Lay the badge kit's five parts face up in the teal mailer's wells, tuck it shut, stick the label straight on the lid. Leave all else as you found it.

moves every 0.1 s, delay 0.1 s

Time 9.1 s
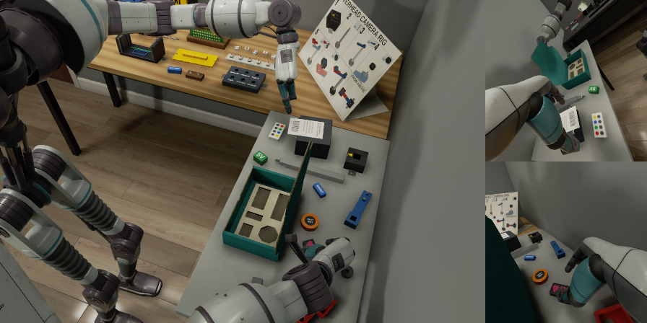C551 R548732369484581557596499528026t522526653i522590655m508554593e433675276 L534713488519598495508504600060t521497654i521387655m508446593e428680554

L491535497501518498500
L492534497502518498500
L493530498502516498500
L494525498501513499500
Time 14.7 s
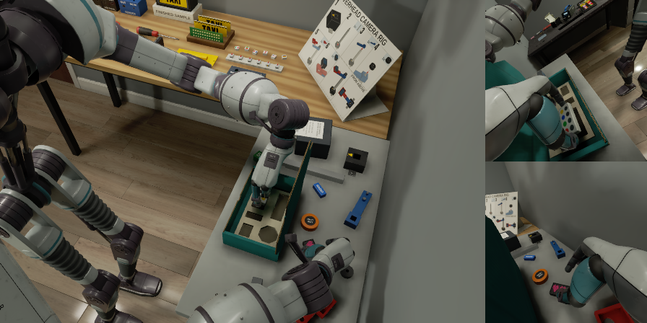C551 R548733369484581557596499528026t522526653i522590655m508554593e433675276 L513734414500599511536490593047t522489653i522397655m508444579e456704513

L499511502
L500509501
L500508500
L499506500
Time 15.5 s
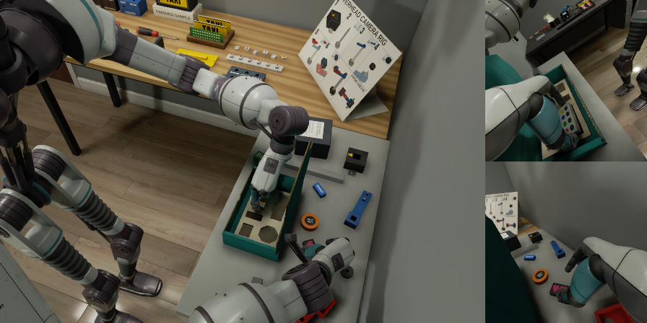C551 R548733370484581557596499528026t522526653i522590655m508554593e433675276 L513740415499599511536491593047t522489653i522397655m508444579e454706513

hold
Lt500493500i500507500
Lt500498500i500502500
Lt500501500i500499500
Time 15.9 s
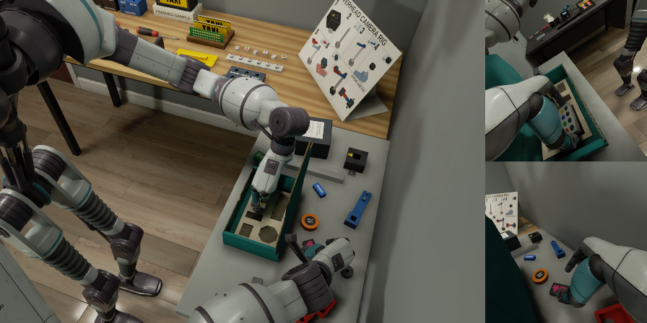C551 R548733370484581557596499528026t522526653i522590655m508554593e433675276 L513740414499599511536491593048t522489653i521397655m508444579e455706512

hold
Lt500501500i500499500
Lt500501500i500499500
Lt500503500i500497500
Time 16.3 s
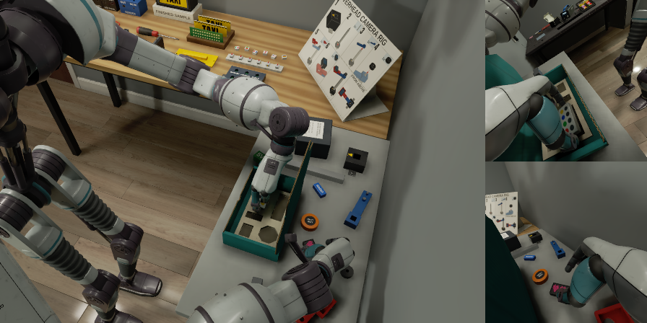C551 R548733370484581557596499528026t522526653i522590655m508554593e433675276 L513740414499599511536491593050t522490653i521395655m508444579e455706512

Lt500504500i500497500
Lt500502500m500501503
Lm500501508
Lm500502509
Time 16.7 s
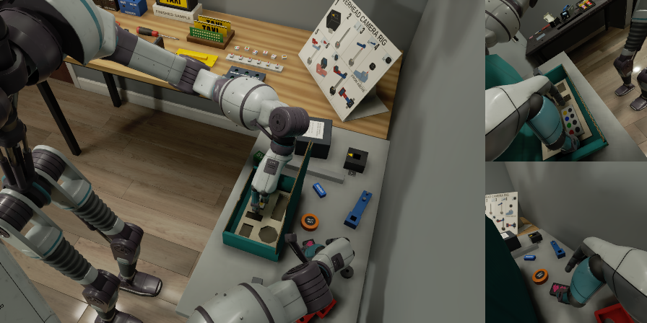C551 R548733370484581557596499528026t522526653i522590655m508554593e433675276 L513740414499599511536491593054t522493653i521392655m508445582e455706512

Lm500500506
hold
hold
R499510501500500501500 L500492499t500496500i500503500m500500505
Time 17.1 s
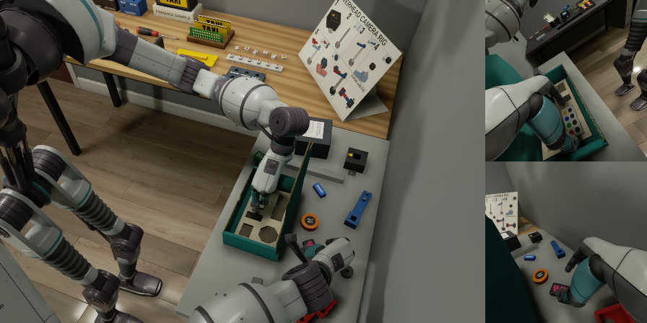C551 R548733370484581557596499528026t522526653i522590655m508554593e433675276 L513740414499599511536491593054t522493653i521392655m508445588e455706512

R499520502 L500483500500499500500t500493500i500507500
R499526502 L501477503499493501500t500490500i500510500e499499503
R500525501500501500500t500502500i500498500 L501476506498486502500t500489500i500511500
R499522500t500505500i500495500 L500476510498483503500t500497500i500503500
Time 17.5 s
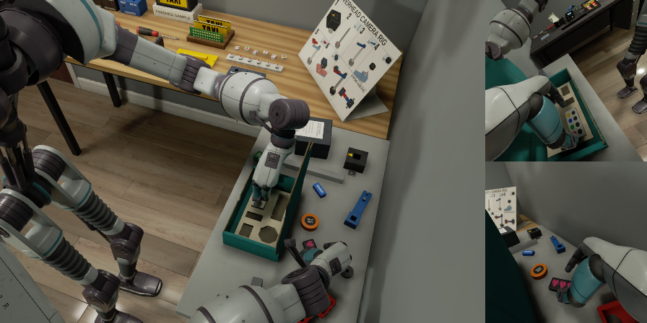C551 R548742370483580557596500528026t522526653i522590655m508554593e432679279 L513731415496600509526492596039t522484653i521402655m508446593e454705514

R499515500i500495500 L499478515498482502500t500502500i500501500
R500506500i501494500 L500481519498482502500t499500500i500502500
Rt500503500i501494500 L499486522498483503500t500496500
Ri501495500 L499490525498483503500
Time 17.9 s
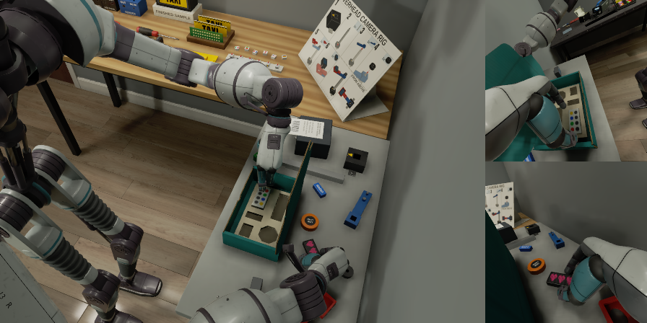C551 R548746370484581557596500527018t522530653i523583655m508554593e432681280 L513723423491599505500495600037t521482653i521404655m508446593e448703522

Rt499503500i500495500 L499494526498482502500t500498500i500503500
Rt499504500i499499500 L500498527498482502500t500495499i501507499m500500498
Rt500502499i500497499m500500499 L500500527498483502500t499500500i500501500m500500501
Rt500506499i501494498m500500497 L501503527498483502500t500499500i500498500m500500501e471500518
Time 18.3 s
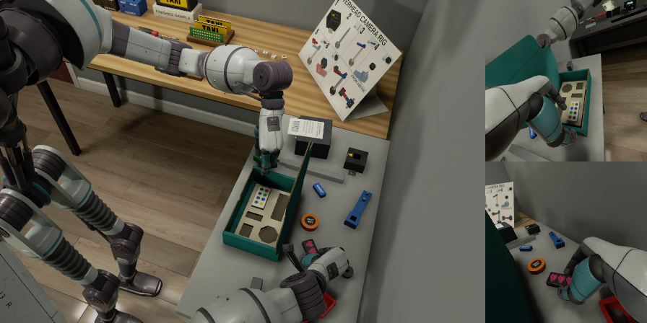C551 R547746370484581557596500527016t522531653i523581655m508554593e432681280 L513722434487599498474498597030t521478653i522409654m509446592e437701533

Rt500508498i501490497m500499496 L501506527498483502500
Ri501493498m500500496 L501508525498483502500
Rt500509498i501493498m500500496 L501509525498483502500
Rm500500496 L501511525498482502500
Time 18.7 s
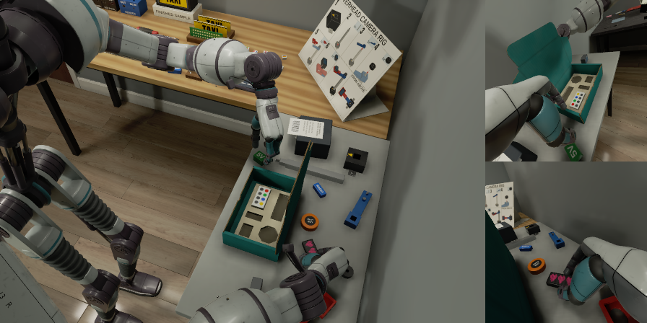C551 R547746370484581557596500527015t522532653i523579654m509555588e432681280 L513725445484598491450500587032t521478653i522405655m508446593e425702539

Ri501492498m500500496 L501512524498483502500
Rm500500496 L501511522498485502500
L501509518499487502500
Rt500505499i501495499m500500496 L501506510500492501500
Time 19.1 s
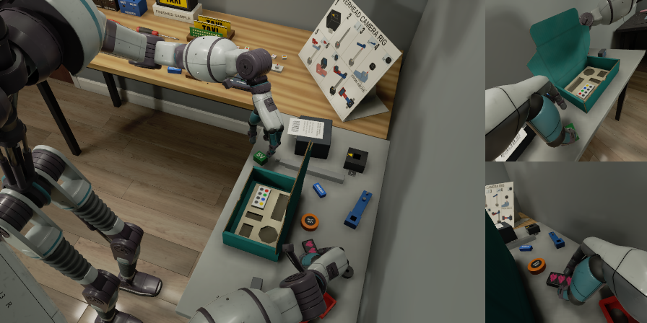C551 R547746370484581557596500527015t522532653i523580654m509555584e432681280 L513729454484597484431500573032t521478653i522405655m508446593e413703542

Rt500503500i500497500
Rm500501499 L500500500
R500501500m500500501
R500500500t500504499i501495499
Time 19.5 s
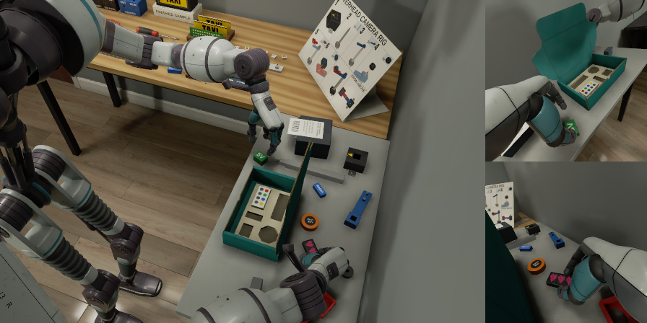C551 R548746370484581557596500527016t522532653i523580655m509555581e432681280 L513730455484597484430500571032t521478653i522405655m508446593e412703542

R500492500t500505499i501494499
R500480500500501499500i501495499m500500499e500488491
R498465499500504498500t500503499i500497499m500501500e497480483
R496455497500506498500m500500501e493477478
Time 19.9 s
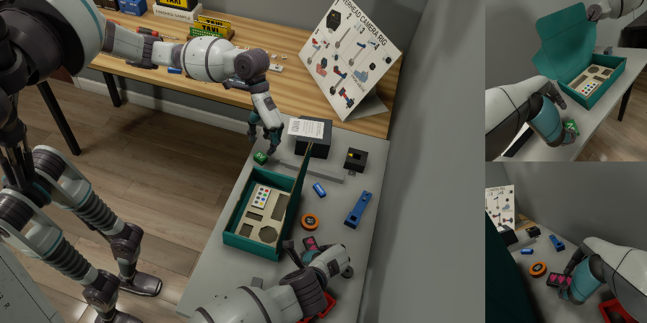C551 R547738370486581557597499525015t522532653i523580655m509555582e432677276 L514730455484597484430500571032t521478653i522405655m508446593e412703542

R494448497501507497500t500504499i500496499e490477477
R492445497502507497500t500505499i501495499e489477477
R491444497502507497500t500506499i501494499m500500499e488478479
R490446498501507497500t501507499i501493498m500501498e488481481
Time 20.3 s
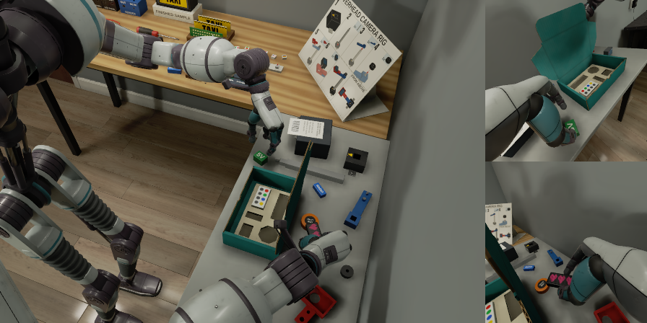C551 R545715369496580559599494514015t521532653i523580655m509555583e427667266 L513730455484597484430500571032t521478653i522405655m508446593e412703542

R489445499501507496500t501508499i501492498m500501497e488483483
R487446499501507497500t501509499e488485485
R485446500501507497500t501509498m500500498e488487487
R483447502502507497500i501492498e490488489
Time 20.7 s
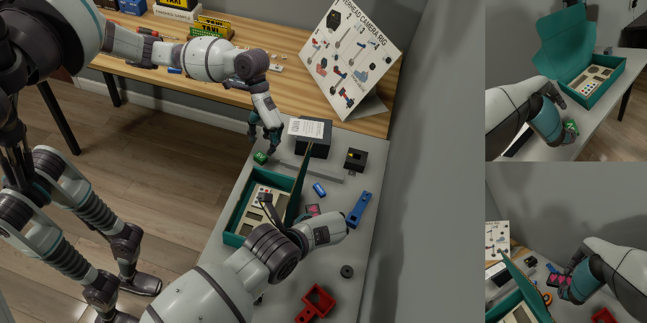C551 R540692368507580560599489503015t521532653i523580655m509556580e422660260 L513730455484597484430500571032t521478653i522405655m508446593e412703542

R478451506502508497500e490490490
R473456510501507497500
R468470518501507497500
R464488525501507497500
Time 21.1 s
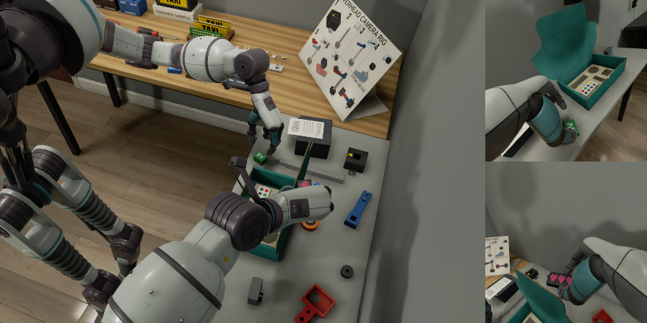C551 R529673373518578560598484491015t522532653i523580655m509555579e418658257 L513730455484597484430500571032t521478653i522405655m508446593e412703542

R464509531501506497500
R466523533501506497500e497534513
R470535534501507497500e497542519
R476539532501508497500e496547524
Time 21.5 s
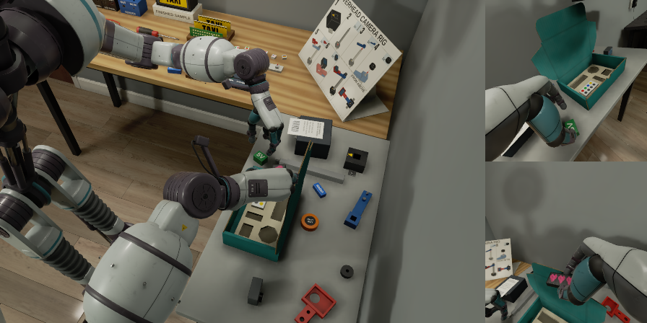C551 R515681386528576558596479481015t522532653i523580655m509555579e416673262 L513730455484597484430500571032t521478653i522405655m508446593e412703542

R486543531501508497500e496549530
R495548529501507497500t501507499i501493499e496549533
R506550525501507497500t501508499i501492498e495546534
R514551521501507497500e494541534
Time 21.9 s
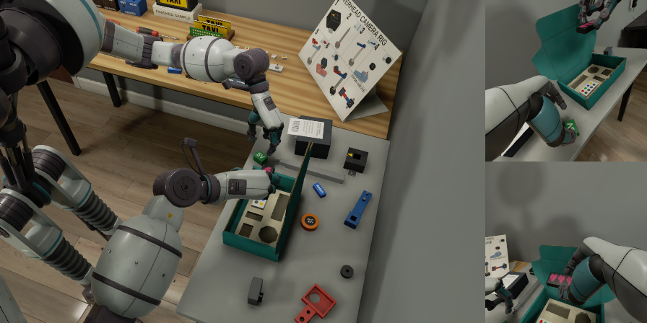C551 R512700398538574556592476470015t522532653i523580655m509555579e414693275 L513730455484597484430500571032t521478653i522405655m508446593e412703542

R516550518501506497500e493535532
R514552516500505497500e492532529
R511552516500503498500e492527526
R510549515e494522523
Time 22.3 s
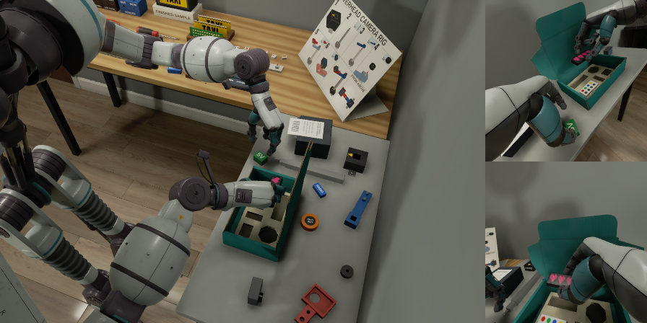C551 R519722405544572554589473463015t521532653i523579655m509555579e411706288 L513730455484597484430500571032t521478653i522405655m508446593e413703542

R508539511e495515518
R505530508e496511513
R502514504
R500506501t502507498i501494498
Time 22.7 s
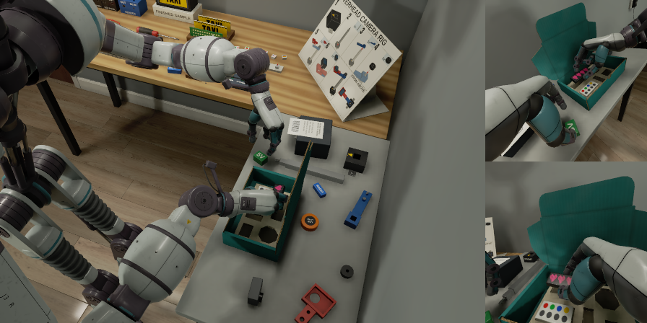C551 R521735409545571554589473463015t521532653i523579655m509555579e409711293 L513730455484597484430500571032t521478653i522405655m508446593e412703542

Rt501504499i500497499 L500500500
Ri500498499m500500502
R501500500m500500503
R507503499501501499500t500503500m500500504
